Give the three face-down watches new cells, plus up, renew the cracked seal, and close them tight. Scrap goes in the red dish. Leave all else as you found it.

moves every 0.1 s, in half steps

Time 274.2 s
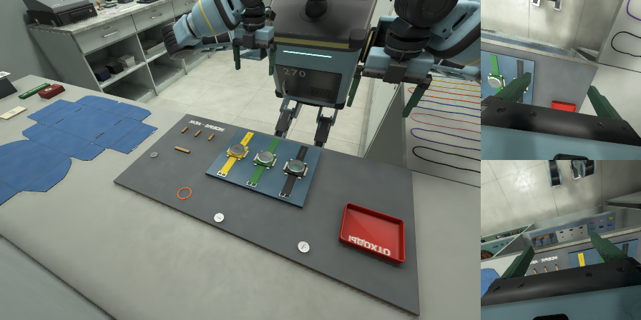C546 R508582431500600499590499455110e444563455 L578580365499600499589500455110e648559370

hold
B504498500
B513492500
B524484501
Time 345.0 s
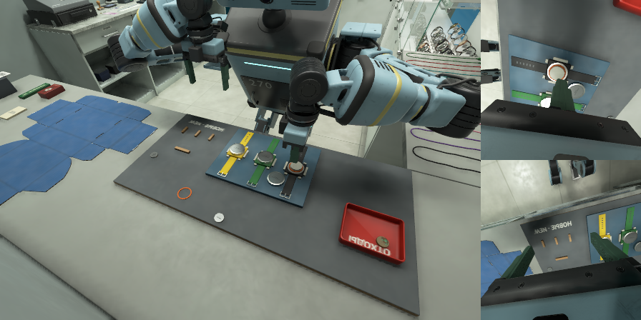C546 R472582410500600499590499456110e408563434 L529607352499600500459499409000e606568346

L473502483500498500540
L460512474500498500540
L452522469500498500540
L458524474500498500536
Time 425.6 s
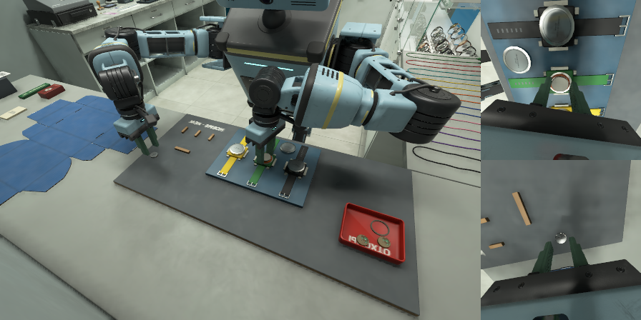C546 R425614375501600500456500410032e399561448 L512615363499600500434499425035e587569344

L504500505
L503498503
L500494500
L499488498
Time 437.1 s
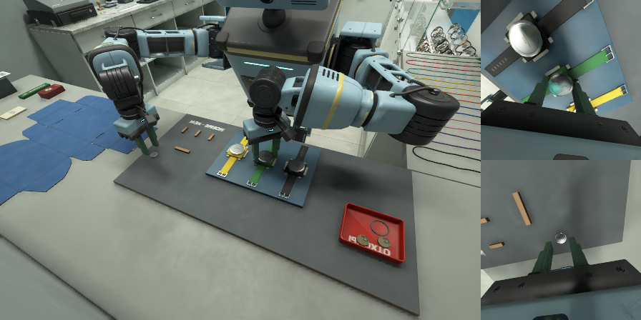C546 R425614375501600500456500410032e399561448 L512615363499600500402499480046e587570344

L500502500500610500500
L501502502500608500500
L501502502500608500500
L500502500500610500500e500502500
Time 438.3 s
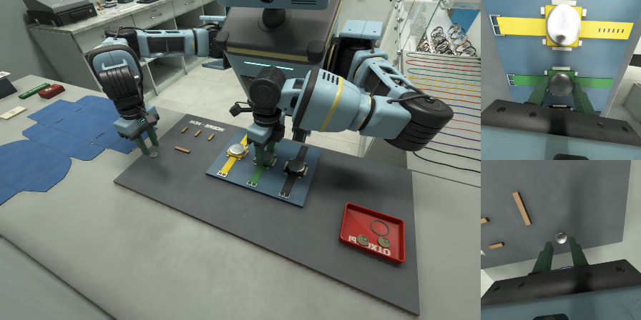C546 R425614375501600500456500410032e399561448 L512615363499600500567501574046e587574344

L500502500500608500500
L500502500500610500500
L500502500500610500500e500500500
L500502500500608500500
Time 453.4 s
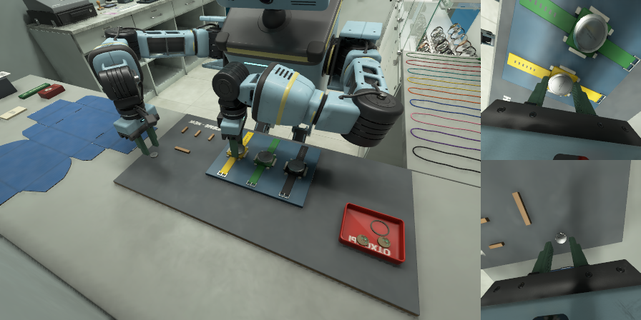C546 R425614375501600500456500410032e399561448 L492615373499600501479501402046e565572347

L500500500500492500490
L500500500499454498490
L500500500499414498500
L500500500500394500500
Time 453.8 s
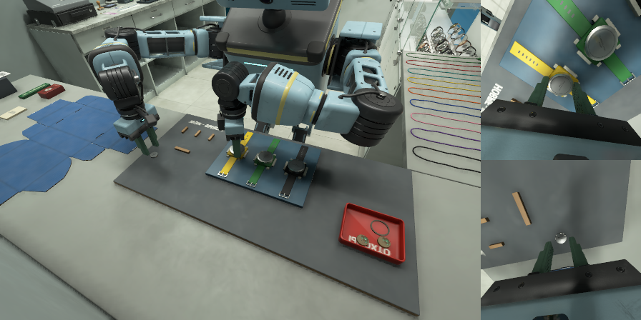C546 R425614375501600500456500410032e399561448 L492615373499600501513501401045e565572347

L500500500500390500500e506488499
L500500500500390500500
L500500500500392500500
L502500499500392500500
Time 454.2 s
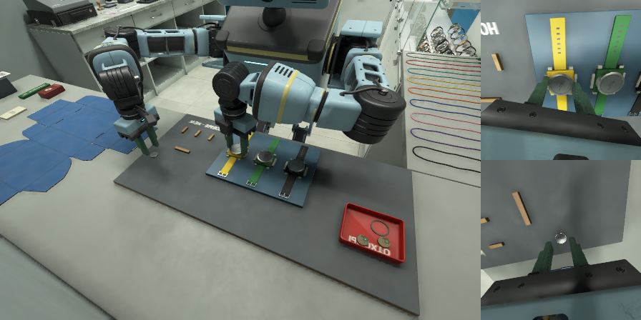C546 R425614375501600500456500410032e399561448 L492615373499600501582501443045e565570347

L500500500499390498500
L500500500499390498500
L500500500500392500500
L500500500500392500500e502492499
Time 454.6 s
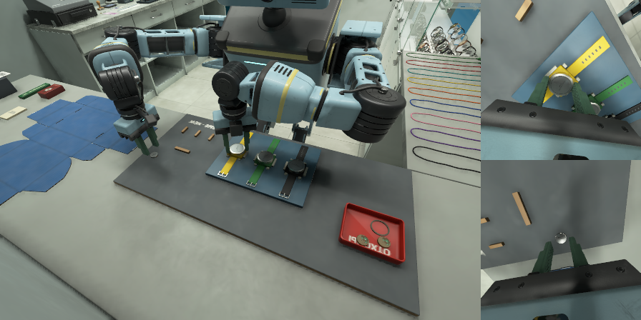C546 R425614375501600500456500410032e399561448 L492615373499600500597501523045e565570347

L500500500500392500500
L500500500500392500500
L500500500502390499500
L500500500502390499500e504486500
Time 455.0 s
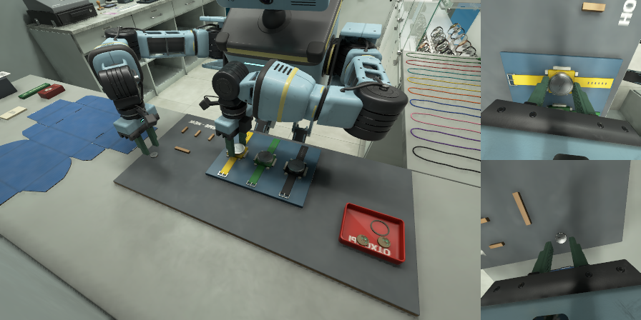C546 R425614375501600500456500410032e399561448 L492615373499600500549500587045e565568347

L500500500500392500500
L500502500500392500500
L500500500500390500500
L499500498502390499500
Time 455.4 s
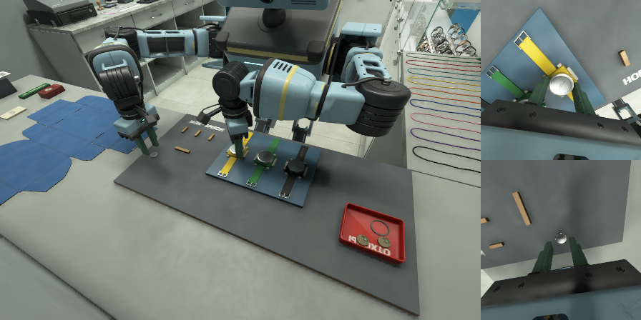C546 R425614375501600500456500410032e399561448 L492615373499600500468500595045e566566347

L499500498500392500500
L499500498500392500500
L500500500500390500500
L500500500500390500500e503484501
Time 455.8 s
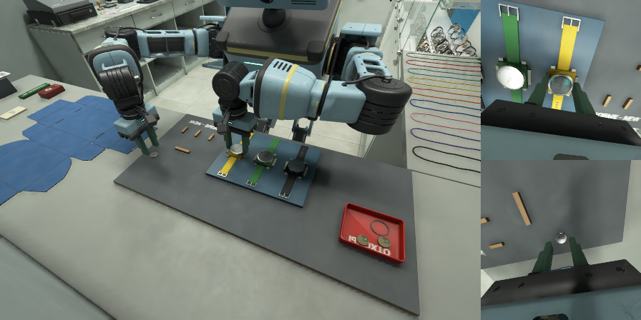C546 R425614375501600500456500410032e399561448 L492615373499600501408499540045e566564347

L500500500500392500500
L500500500500392500500
L499500498500390500500
L499500498500390500500
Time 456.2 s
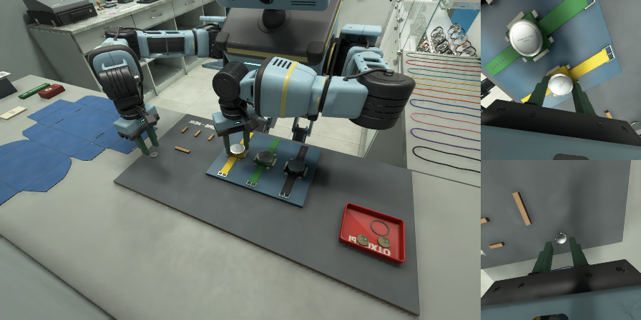C546 R425614375501600500456500410032e399561448 L492615373499600501409499459045e566562348

L500500500499400498500
L500500500499438498500
L500500500500478500514
L500500500500496500509
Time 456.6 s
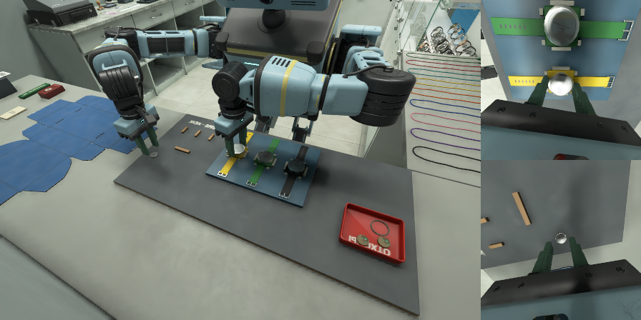C546 R425614375501600500456500410032e399561448 L492615373499600501439500421048e566560348

hold
hold
L500500500500510500500
L500500500500548500500
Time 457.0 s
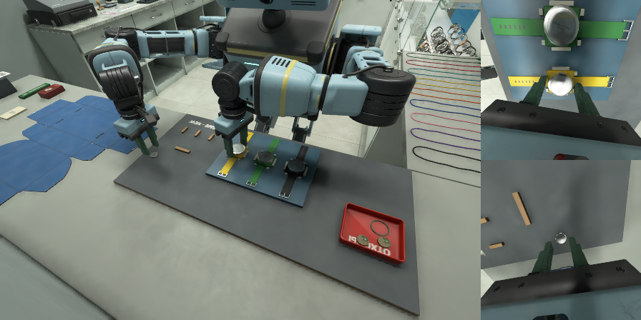C546 R425614375501600500456500410032e399561448 L492615373499600501437500422054e566560348

L500500500500588500500e502502499
L500500500501604502500
L500500500501608502500
L500502500498610501500
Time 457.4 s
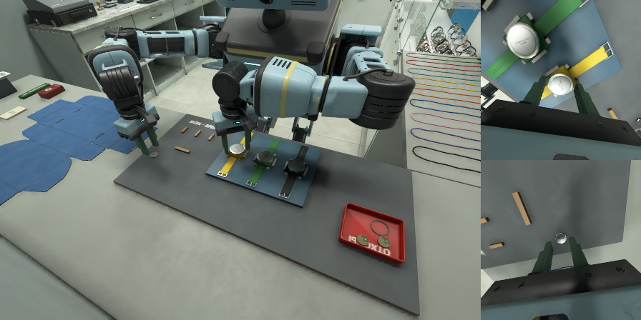C546 R425614375501600500456500410032e399561448 L492615373499600501401499485054e566562348

L500500500498608501500
L500500500500608500500
L500500500500602500500
L500500500500564500500
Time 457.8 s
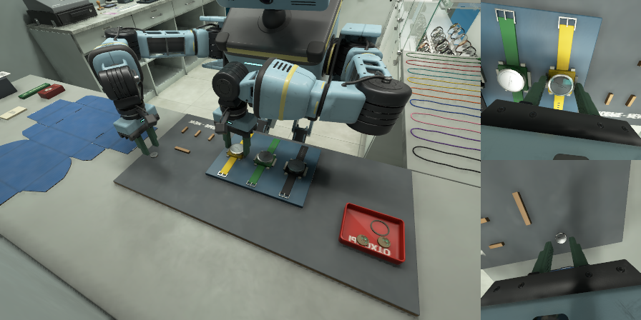C546 R425614375501600500456500410032e399561448 L492615373499600500421499562054e566565347

hold
hold
L500500500500500500460
L500500500500500500460
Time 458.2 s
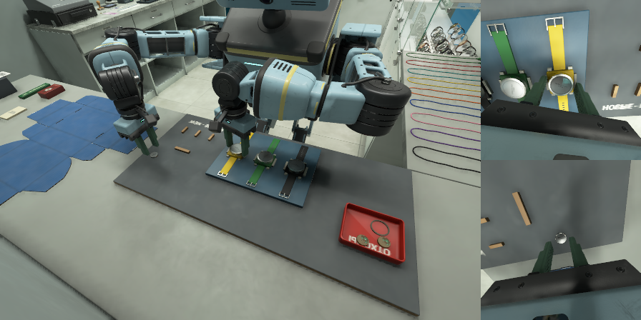C546 R425614375501600500456500410032e399561448 L492615373499600500428499569046e566565347

L500500500500500500460
L500500500500500500490
L500500500500492500490
L500500500500452500490e503486501
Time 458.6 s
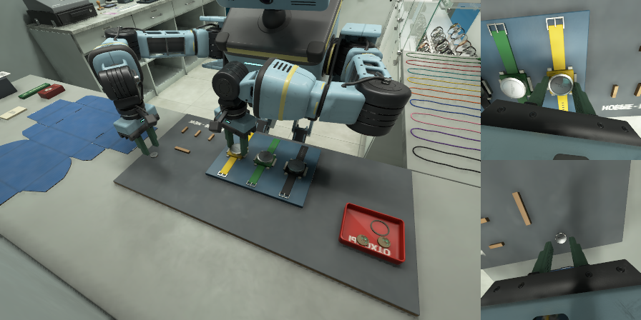C546 R425614375501600500456500410032e399561448 L492615373499600500426499567046e566565347

L500500500500412500500
L500500500500394500500
L500500500500392500500
L500500500500392500500
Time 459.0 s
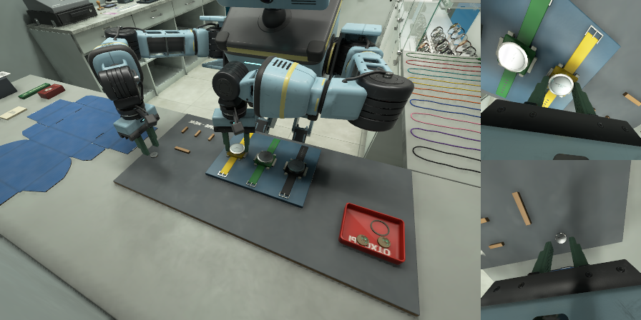C546 R425614375501600500456500410032e399561448 L492615373499600500400499500046e566563347

L500500500500390500500
L499500498500390500500
L499500498500400500500
L500500500500438500500e499488503
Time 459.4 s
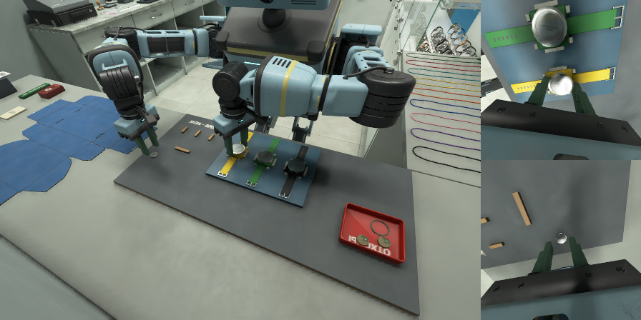C546 R425614375501600500456500410032e399561448 L492615373499600500431499427046e566561348

L500500500500478500500
hold
hold
L500500500500500500515
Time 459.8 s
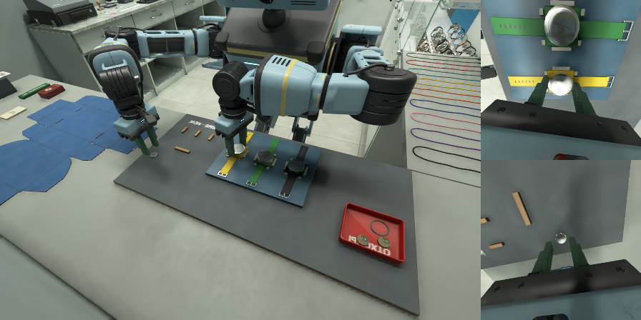C546 R425614375501600500456500410032e399561448 L492615373499600500439500421046e566560348

L500500500500500500509
hold
hold
L500500500500508500500
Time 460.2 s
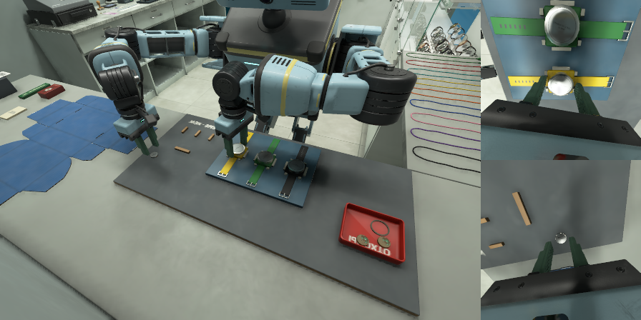C546 R425614375501600500456500410032e399561448 L492615373499600500438500421055e566560348

L500500500500546500500
L500500500500584500500
L499500498500602500500
L500500500500606500500
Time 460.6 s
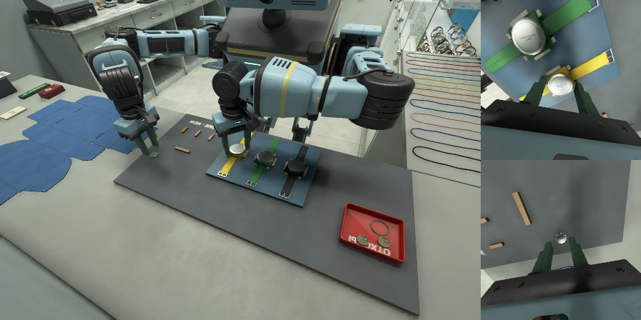C546 R425614375501600500456500410032e399561448 L492615373499600500404499473055e566562348

L500502500500606500500
L500500500500606500500e502502499
L500500500500604500500
L500500500500604500500
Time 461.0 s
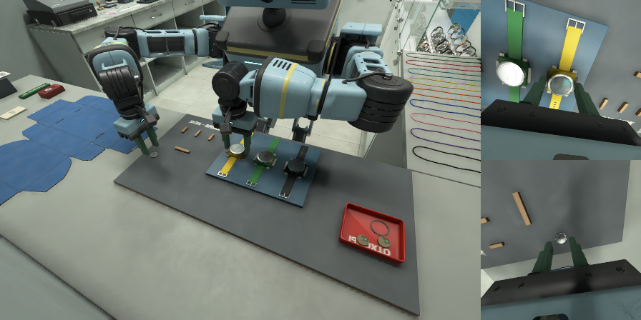C546 R425614375501600500456500410032e399561448 L492615373499600501414499551055e566563347

L500502500500606500500
L500500500501606502500
L501500502501606502500
L500500500500606500500
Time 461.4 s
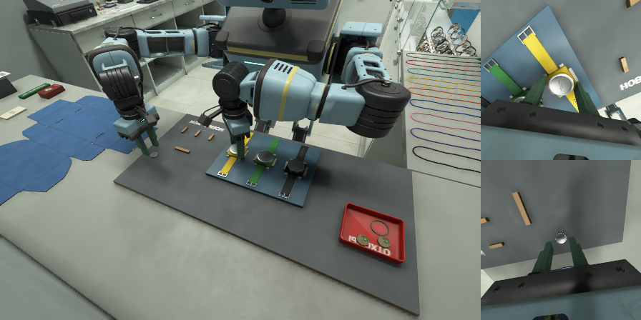C546 R425614375501600500456500410032e399561448 L492615373499600501478499598055e566566347

L500500500498606501500
L500500500500604500500
L500500500500604500500e502500499
L500500500500606500500
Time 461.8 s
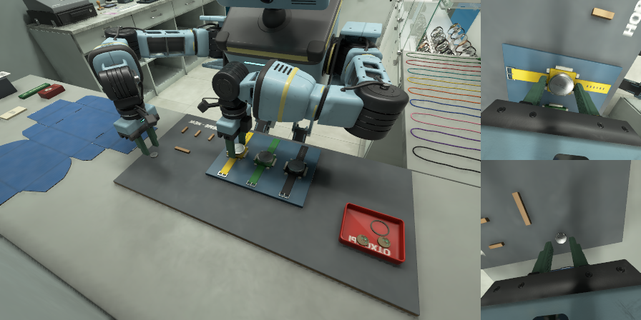C546 R425614375501600500456500410032e399561448 L492615373499600500555500583055e565568347

L500500500500606500500
L500500500500606500500
L500500500500606500500
L500500500500606500500
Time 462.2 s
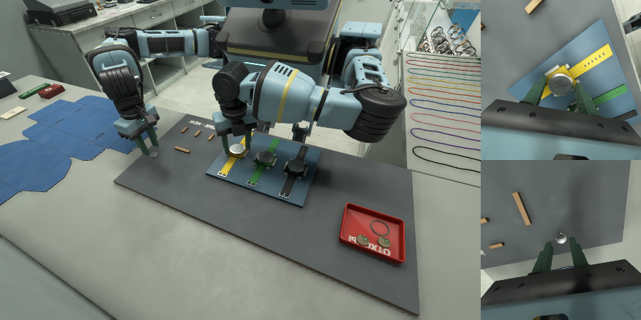C546 R425614375501600500456500410032e399561448 L492615373499600500598501517055e565569347

L500500500500604500500
L500500500500604500500e500500500
L500500500500606500500
L500500500500606500500
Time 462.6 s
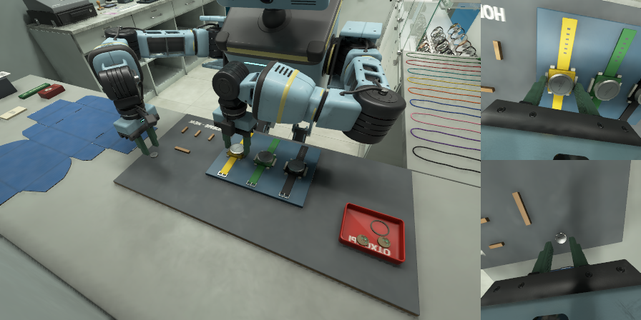C546 R425614375501600500456500410032e399561448 L492615373499600500581501441055e565570347

L500502500500606500500
L500500500500598500500
L500500500500560500500
L500500500500520500500
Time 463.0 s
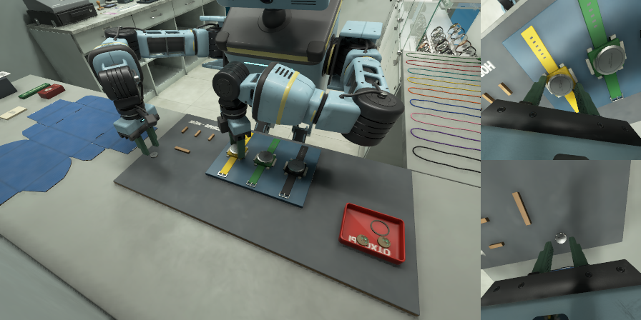C546 R425614375501600500456500410032e399561448 L492615373499600500536501407055e565572347

hold
L500500500500500500460
L500500500500500500460
L500500500500500500460
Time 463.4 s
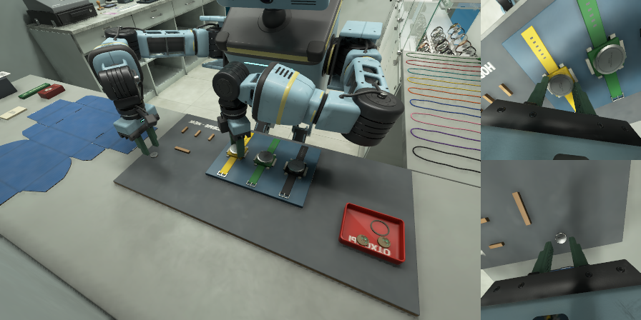C546 R425614375501600500456500410032e399561448 L492615373499600500535501406046e565572347

L500500500500500500490
L500500500500492500490
L500500500500454500490
L500500500500414500500e498492501
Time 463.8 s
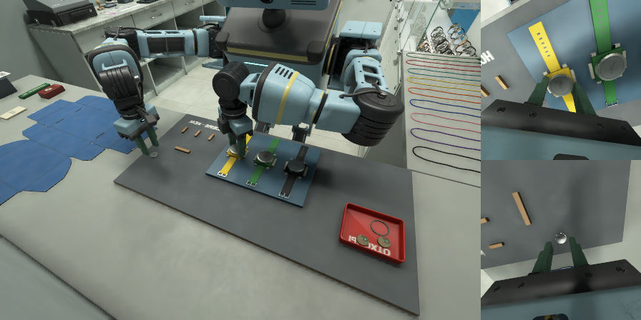C546 R425614375501600500456500410032e399561448 L492615373499600500557501418046e565572347

L500500500500398500500
L500500500500396500500
L500500500500394500500
L500500500500394500500
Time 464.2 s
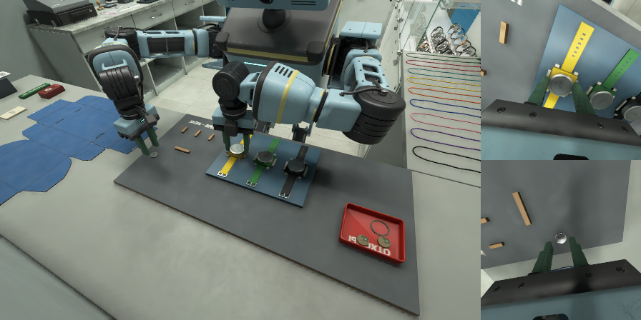C546 R425614375501600500456500410032e399561448 L492615373499600500599501484046e565571347

L500500500500394500500e504488500
L500500500500394500500
L499500498500396500500
L499500498500396500500
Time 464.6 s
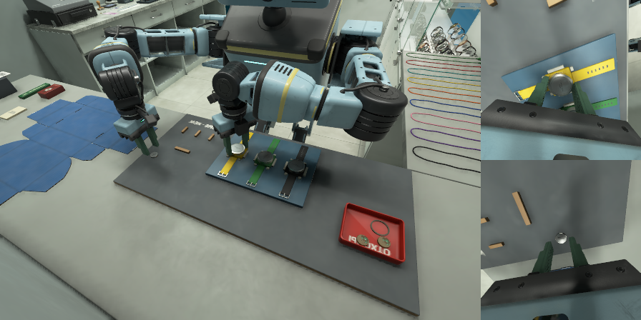C546 R425614375501600500456500410032e399560448 L492615373499600500580501560046e565569347

L500500500500394500500
L500500500500394500500e500492500
L500500500502394499500
L502500499502394499500
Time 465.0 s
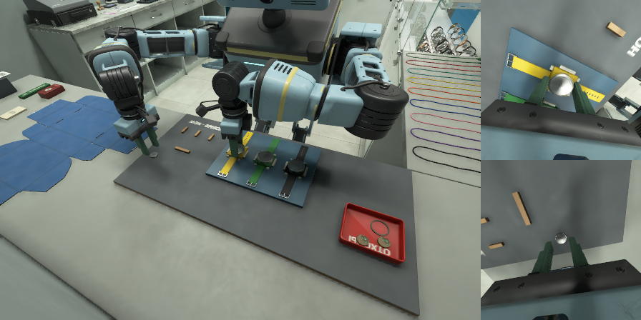C546 R425614375501600500456500410032e399561448 L492615373499600500512500599046e565568347

L500500500500394500500
L500500500500394500500e503484501
L500500500500394500500
L500500500500396500500
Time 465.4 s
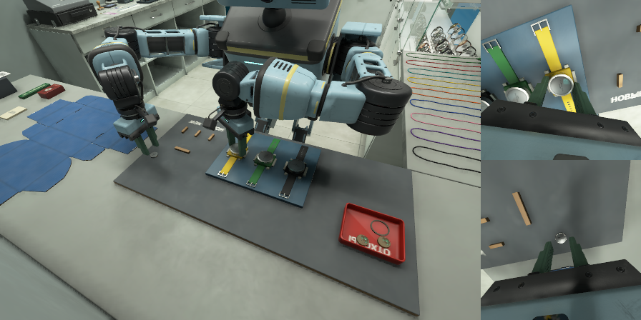C546 R425614375501600500456500410032e399561448 L492615373499600500436499577046e566565347

L500500500500396500500
L500500500502394499500
L500500500502394499500
L500500500500394500500
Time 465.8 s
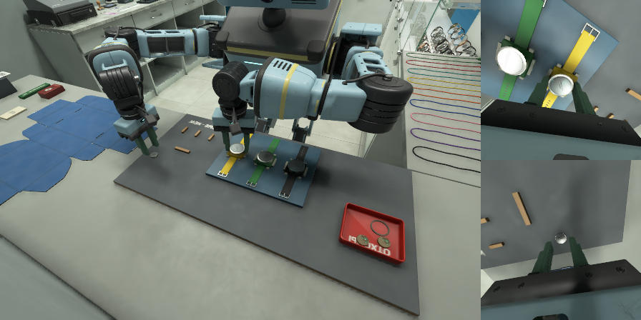C546 R425614375501600500456500410032e399561448 L492615373499600501400499507046e566564347

L500500500500394500500e503484501
L500500500500394500500
L500500500500394500500
L500500500500402500500
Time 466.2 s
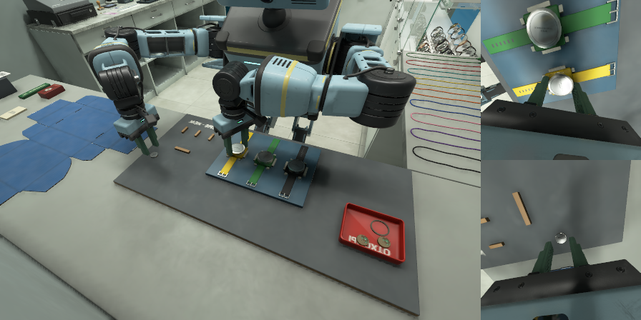C546 R425614375501600500456500410032e399561448 L492615373499600500426499433046e566561348

L500496500500440500500
L500492500500480500500
L500492500
L500494500
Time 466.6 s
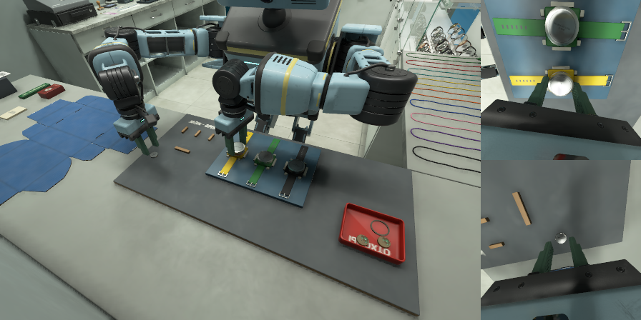C546 R425614375501600500456500410032e399561448 L492614373499600500439500421046e566560348

hold
hold
hold
L499494498
L502486499
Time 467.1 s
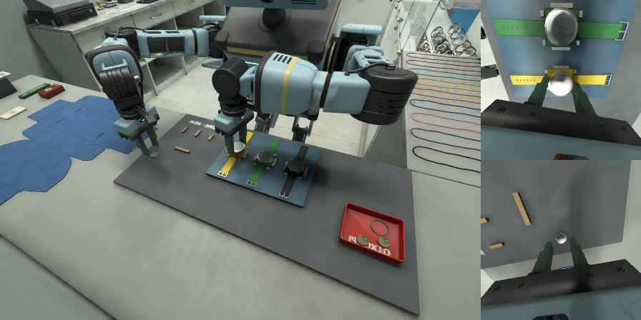C546 R425614375501600500456500410032e399561448 L492612373499600500439499421046e566559348

L509480507500510500500
L522478515500518500500
L540484526500522500500
L555492537499524498500
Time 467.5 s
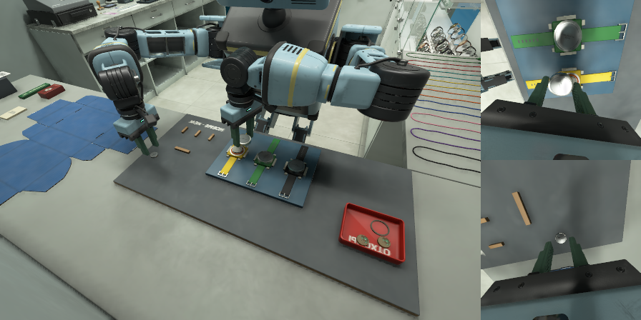C546 R425614375501600500456500410032e399561448 L497609376499600500430499429046e570557347

L561508541501524497500
L558520538502522499500
L540530526502522499500e528508494
L522534515500520500500e512510497
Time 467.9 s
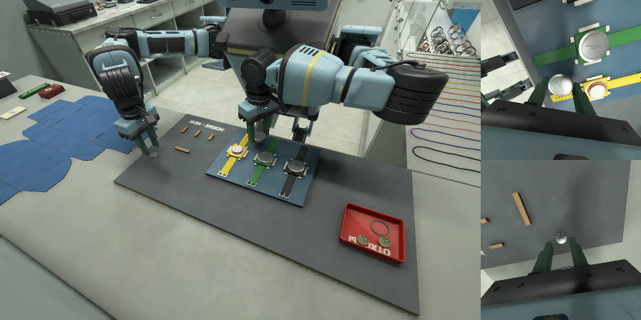C546 R425614375501600500456500410032e399561448 L509614384499600500417500444046e577559346

L509528507499512498500e501514497
L503520501
L500514500
L499506498500500500514
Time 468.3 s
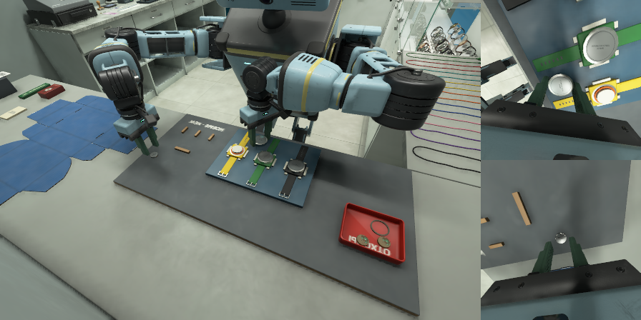C546 R425614375501600500456500410032e399561448 L510618384500600500415500447046e577561346

L500504500500500500509
L500502500
hold
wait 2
L500492500
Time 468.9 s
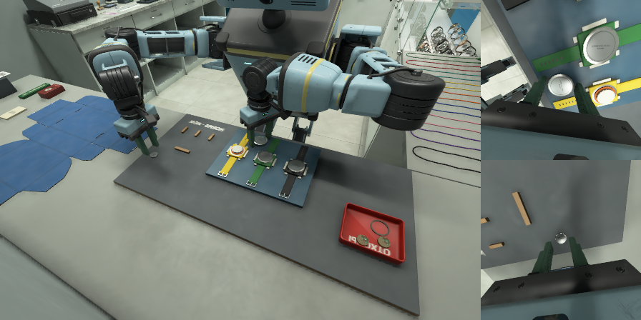C546 R425614375501600500456500410032e399561448 L510618384500600500415500447055e577562345

L500484500
L493472494
L482466488500500500480
L462470477
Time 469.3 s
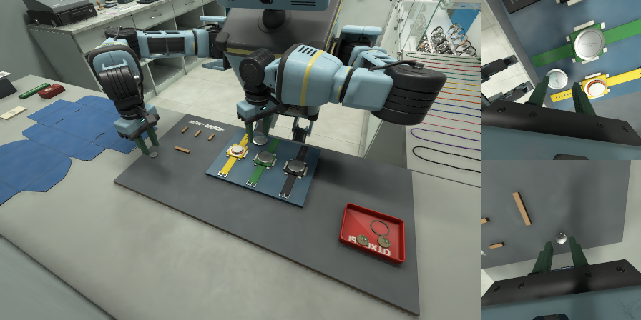C546 R425614375500600500456500410032e399561448 L507611382500600500415500447038e577559346

L443480464
L439492461
L445500463
L459504472
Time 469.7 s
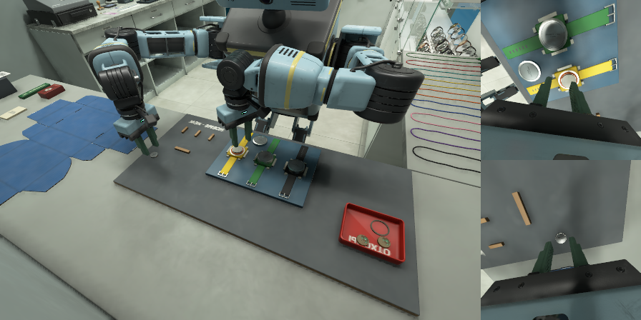C546 R425614375500600500456500410032e399561448 L494610374500600500415500447035e568559348

L473504483
L488504492
L497502497
hold
hold
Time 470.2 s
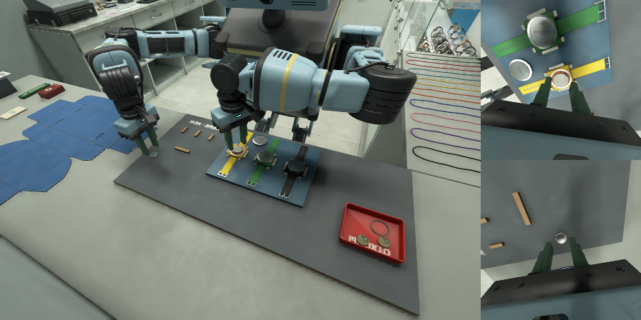C546 R425614375501600500456500410032e399561448 L492610373500600500415500447035e566559348

L500510500
L500518500
L500518500
L500512500
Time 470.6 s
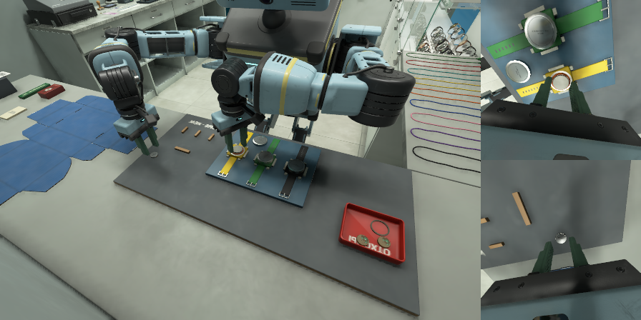C546 R425614375501600500456500410032e399561448 L492613373500600500415500447035e566561348

L500510500
L500508500
hold
hold
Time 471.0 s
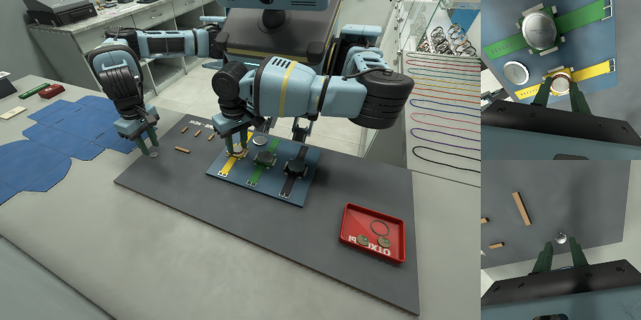C546 R425614375501600500456500410032e399561448 L492615373500600500415500447035e566562348

L500500500500500500494
hold
hold
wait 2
L500494500501500502497
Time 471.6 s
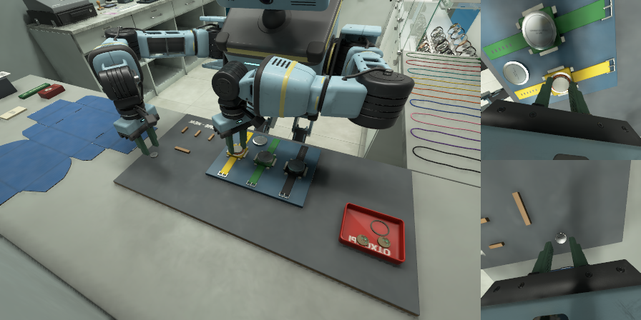C546 R425614375501600500456500410032e399561448 L492615373500600500415500447031e566562348

L499486498
L503478481500500500500
L506476458
L508486429
